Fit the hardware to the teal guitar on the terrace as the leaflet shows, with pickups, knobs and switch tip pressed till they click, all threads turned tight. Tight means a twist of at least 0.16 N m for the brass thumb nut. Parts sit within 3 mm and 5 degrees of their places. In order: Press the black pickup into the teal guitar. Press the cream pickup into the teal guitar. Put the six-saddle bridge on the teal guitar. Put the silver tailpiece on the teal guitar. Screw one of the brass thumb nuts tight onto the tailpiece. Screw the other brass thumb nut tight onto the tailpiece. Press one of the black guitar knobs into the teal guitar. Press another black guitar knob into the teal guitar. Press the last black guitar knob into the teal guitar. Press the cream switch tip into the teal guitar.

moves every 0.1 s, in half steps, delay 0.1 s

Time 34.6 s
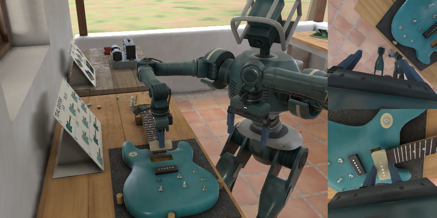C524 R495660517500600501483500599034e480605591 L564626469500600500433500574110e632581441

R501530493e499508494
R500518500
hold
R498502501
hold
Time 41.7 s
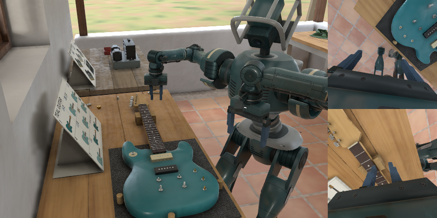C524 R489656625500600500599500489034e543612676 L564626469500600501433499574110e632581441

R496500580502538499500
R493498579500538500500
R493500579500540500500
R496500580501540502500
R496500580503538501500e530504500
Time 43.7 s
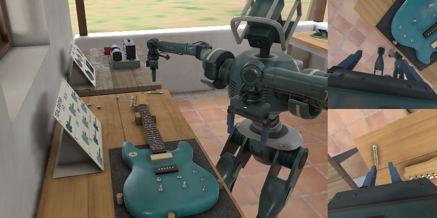C524 R484661707500600499505499400034e553610677 L564626469500600501433499574110e632581441

R497548515501522502500
R498540505
R501530502
R500518500
hold
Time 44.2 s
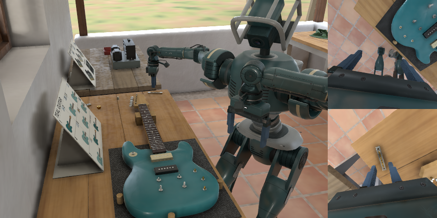C524 R484672712500600500488500401034e550613676 L564626469500600501433499574110e632581441

R500502500
hold
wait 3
R505520502e502516499
R510538501500498500500
R507542501
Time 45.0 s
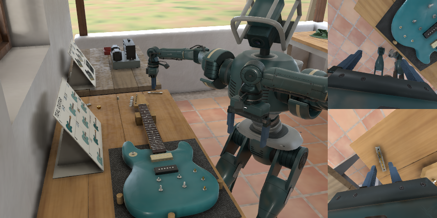C524 R484674712500600500488500401034e550615676 L564626469500600501433500574110e632581441

R503534501
R500526500
R500520500
hold
R500504500
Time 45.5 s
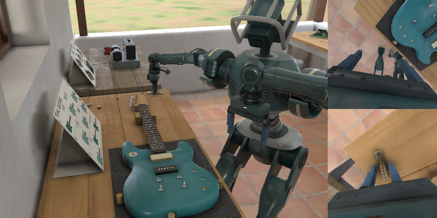C524 R486683712500600500489500401034e551618676 L564626469500600501433500574110e632581441

hold
R500500500500500500466
hold
hold
hold
hold
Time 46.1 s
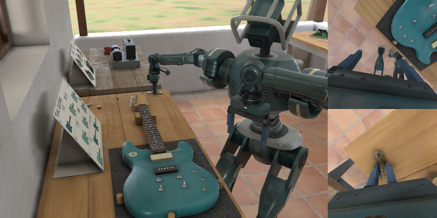C524 R486683712500600500489500401014e551618676 L564626469500600501433500574110e632581441

hold
hold
hold
R500466500
R500430496
R502404483500498500500e516468505
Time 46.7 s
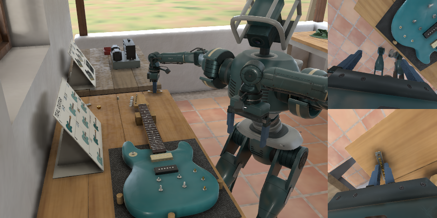C524 R485679712500600500489500401013e551617676 L564626469500600500433500574110e632581441

R504402466500496500500
R506414440500496500500
R507432417499496498500
R509456399499496498500
R509476392499496498500e527498499
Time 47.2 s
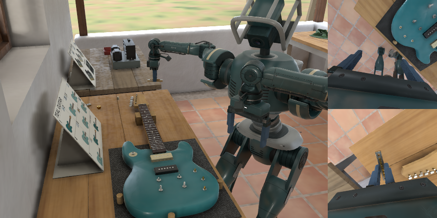C524 R487657695500600501493501400013e559608677 L564626469500600500433500574110e632581441

R509490388499496498500e522506499
R510498385497496499500e515510499
R510500385497496499500e509508500
R508502386498496501500e500506500
R508502386500496500500e487504500
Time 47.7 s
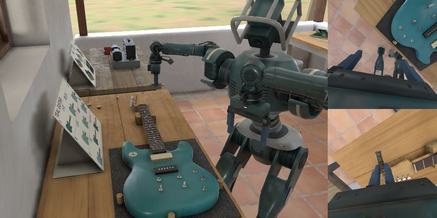C524 R489655669500600501496501400013e563609677 L564626469500600500433500574110e632581441

R507500384497496499500e476500502
R508500386497496499500e469502501
R508502386497496499500e460502501
R508500386500496500500e444498498
R508502386499496498500e432496496
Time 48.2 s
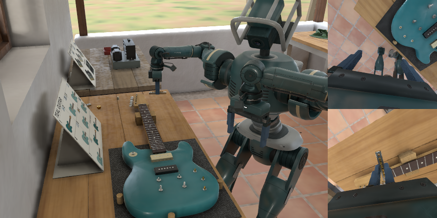C524 R491655636499600501500501400013e554609677 L564626469500600500433500574110e632581441

R508500386497496499500e422498490
R509500388498496501500e415498487
R509500388500496500500e401496477
R509500388500496500500e390494466
R507500387497496499500e386494455
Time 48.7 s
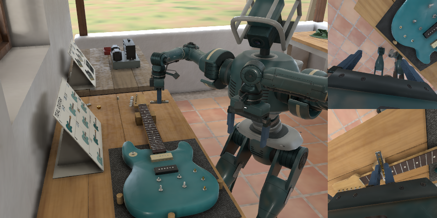C524 R493655607499600501504501400013e529608672 L564626469500600500433500574110e632581441

R508500389497496499500e384496442
R509498388500496500500
R509498388500496500500
R509500388500496500500
R508500389498496501500
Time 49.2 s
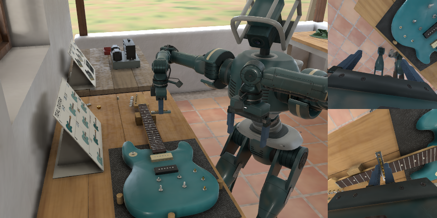C524 R495655580499600501507501400013e505607657 L564626469500600500433500574110e632581441

R508500389498496501500
R508498389497496499500
R509498388499496498500
R508498386500496500500e456496378
R508500386498496501500e468490383
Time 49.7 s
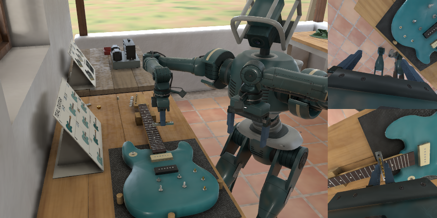C524 R497655551500600501511501401013e484607627 L564626469500600500433500574110e632581441

R509498388498496501500e480494383 Le500502500
R508498389498496501500e488500386
R507498387498496501500e498500385
R508500389498496501500e506500390
R509500388500496500500e515496394
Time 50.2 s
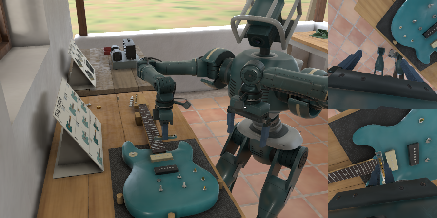C524 R499655521499600500514500401013e479606596 L564626469500600500433500574110e632580441

R508500389498496501500
R507504387498496501500
R507506387498494501500
R508514393
R505526417498496501500
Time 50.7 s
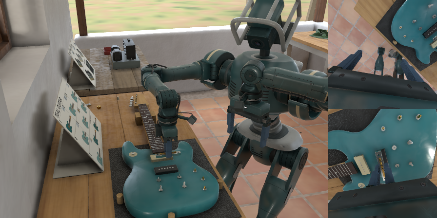C524 R502657489499600501518501402013e489606562 L564626469500600500433500574110e632581441

R501536447
R497536474
R497528490
R497518499
R496508502
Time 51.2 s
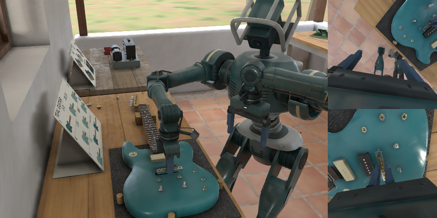C524 R502664481498600500519500402013e493609556 L564626469500600500433500574110e632581441

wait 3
R500500500
hold
hold
R500510500
R501520502
R501520502
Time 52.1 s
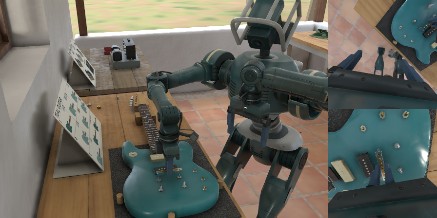C524 R501666482498600500519500402013e492610556 L564626469500600501433500574110e632582441

R500514500
R499512498
R500512500
R500508500
hold
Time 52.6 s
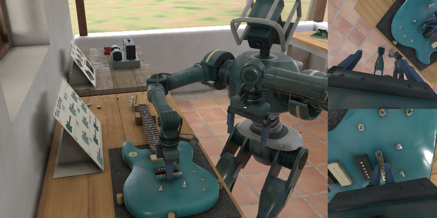C524 R501670482498600500519500402013e492612556 L564626469500600501433500574110e632582441

hold
R500506500
R500510500
R500510500
hold
hold
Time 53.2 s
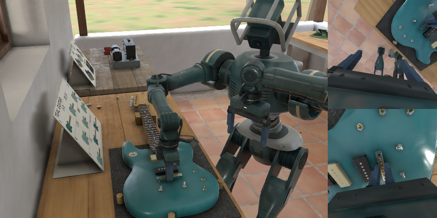C524 R501671482498600500519500402013e492613556 L564626469500600500433500574110e632581441

R500504500501500497512
hold
hold
hold
hold
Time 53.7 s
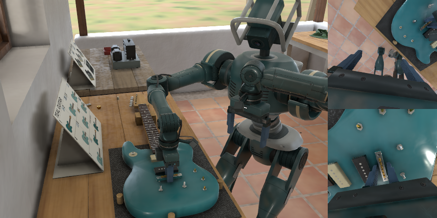C524 R502672482499600500519500402025e493613556 L564626469500600501433500574110e632582441

hold
R500466500
R501430502500498500515
R500412500498492501500
R501424502500488500500
R500454500500490500500
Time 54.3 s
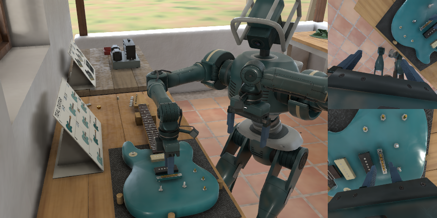C524 R502660482499600500522500402039e492608556 L564626469500600500433500574110e632582441

R500482500
hold
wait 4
R499500498
hold
hold
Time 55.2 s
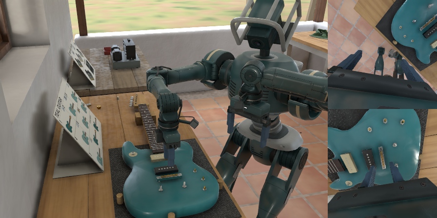C524 R501654482499600499526500403040e492605556 L564626469500600501433500574110e632582441

hold
B500499499
B500496498
B499492496
R498502501 B499487493
B498482491
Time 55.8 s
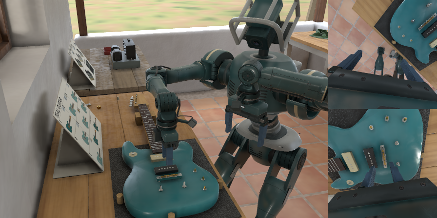C524 R500654484499600500525500403040e491605558 L562626471500600501434499575110e630582442

B498478489
B498475487
B498472485
B497469483
B497467482
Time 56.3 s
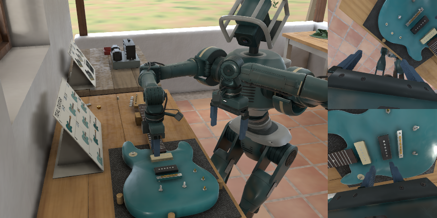C524 R487655501499600500520500402040e482605576 L548626485500600501438499578110e614582453

B497464481
B497462480
B496461480
B496461479
B496461479
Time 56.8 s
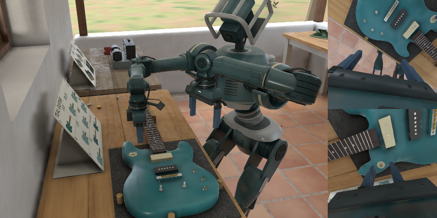C524 R473655524499600500513500401040e474605596 L533626503500600501443500582110e599582465

B496461479
B497462480
B497463481
B497465482
B497468483
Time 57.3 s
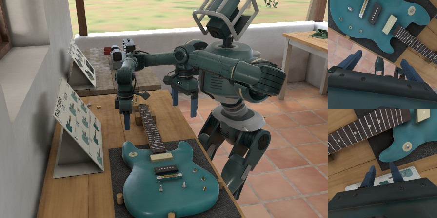C524 R457655552499600500505500400040e464605627 L515626527500600500450500586110e576582486

B497471484
B498474486
B498477488
B498481490
B499485492
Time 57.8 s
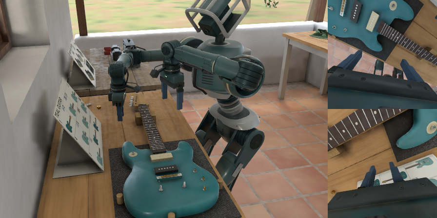C524 R449655569499600500501500400040e460605642 L507626541500600500454500589110e566581496

B499489494
B500494496
hold
hold
hold
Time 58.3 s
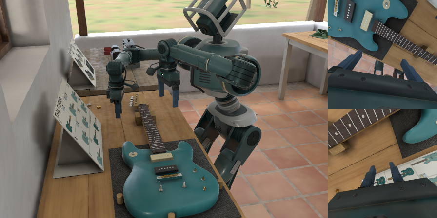C524 R447654574499600500499500400040e458605649 L504626546500600500455500589110e562581501

hold
hold
hold
R492500532500494500500
R483500569500488500500
R472500595500486500500
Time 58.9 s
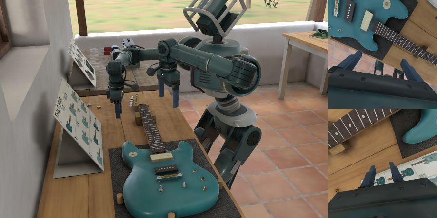C524 R447654576499600500501500400040e458605651 L504626545500600501455499589110e562582501

R469502601500484500500
R463502603500482500500
R458502603500480500500
R454500600502482499500
R451502598502482499500
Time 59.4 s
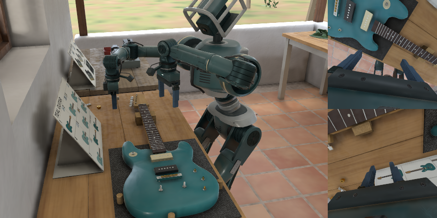C524 R438655602498600499516499401040e454606676 L504626546500600501455499589110e562582501

R447502595500482500500
R443502595500482500500
R437500594500482500500
R433500589502482499500
R430500584502482499500
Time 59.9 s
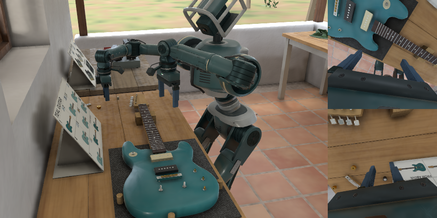C524 R424655628499600499532499405040e457607695 L504626546500600501455499589110e562582501

R426502581500482500500
R422502579501482502500
R419504576501482502500
R418508570500482500500
R416518567498482501500
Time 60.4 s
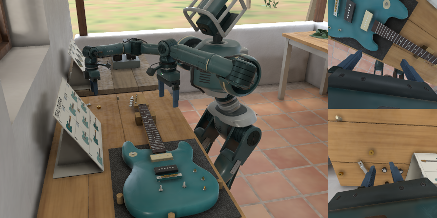C524 R404655649500600500547500412040e459607700 L504626546500600501455500589110e562582501

R419534560499480503500
R428552551501482502500
R451560531501486502500
R474560514501490502500
R490548503
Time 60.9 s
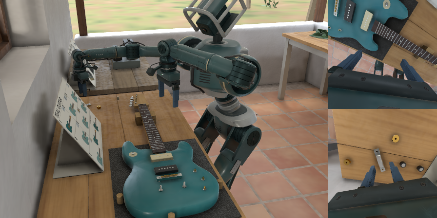C524 R386665664501600499560499420040e456611690 L504626546500600500455500589110e562582501

R497534499501498502500
R498518496
R499508498
hold
R500502500
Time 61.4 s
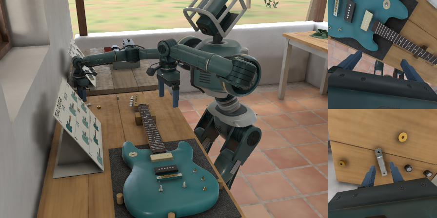C524 R385673664500600500562500422040e456614688 L504626546500600501455500589110e562582501

hold
hold
hold
R497496499497500504500
R495492498495500507500
R493492499495500507500
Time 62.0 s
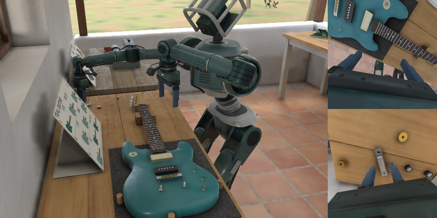C524 R384673664499600499562500422040e456614689 L504626546500600501455500589110e562582501

R493494499494502506500
R492502498494500506500
R495506498496500505500
R497506499
R498504501
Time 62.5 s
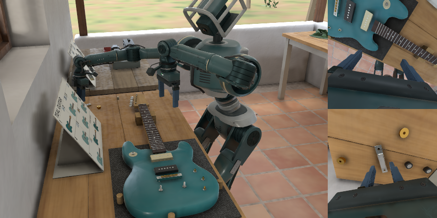C524 R383673664494600495562500422040e457614693 L504626546500600501455500589110e562582501

R500502500
hold
hold
hold
hold
R500522500
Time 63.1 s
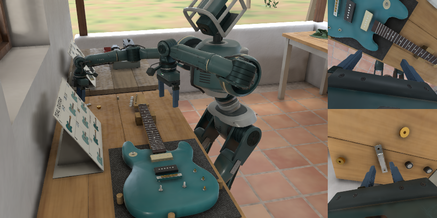C524 R383673664493600494562500421040e457615693 L504626546500600501455500589110e562582501

R500540500500498500500
R500544500
R499532498
R500526500
R499520498
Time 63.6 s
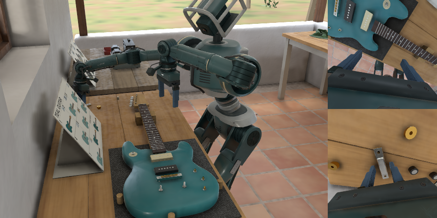C524 R383681664493600494563500422040e457618691 L504626546500600501455500589110e562582501

R500512500
hold
hold
R500500500500500500460
hold
hold
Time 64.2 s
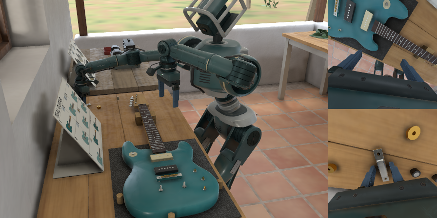C524 R383683664493600494563500422035e457619691 L504626546500600501455500589110e562582501

hold
hold
hold
hold
hold
R500466500
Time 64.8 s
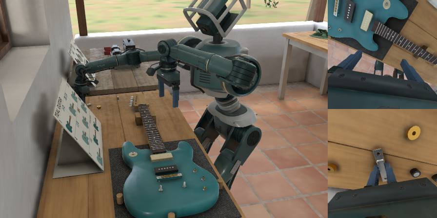C524 R383683664493600494563500422019e457619691 L504626546500600501455500589110e562582501

R502432499500498500500
R511410494500484500500
R523412488500470500500
R536422478500462500500e507460533
R549434469500462500500e510468535
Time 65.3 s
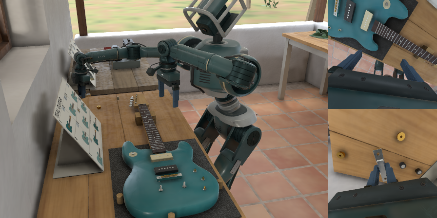C524 R385666662494600493573500432019e457613695 L504626546500600501455500589110e562582501

R563450461500462500500
R571464454500462500500
R576478452500462500500
R578488451499462498500
R578494451499462498500
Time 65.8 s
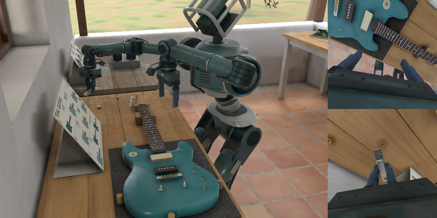C524 R403655651496600492592501460019e461608704 L504626546500600501455500589110e562582501

R580498450499460498500
R580500450500460500500
R578500451500462500500
R578500451499462498500
R580498450499462498500
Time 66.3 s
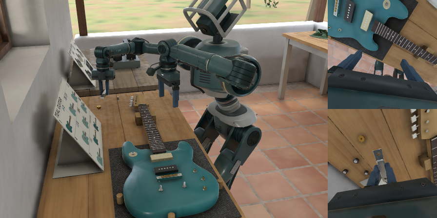C524 R423655638499600491600501495019e462608707 L504626546500600501455500589110e562582501

R578498451500462500500
R578498451500462500500e492496481
R578498451500462500500e489492472
R576498452500462500500
R568500458501466497500
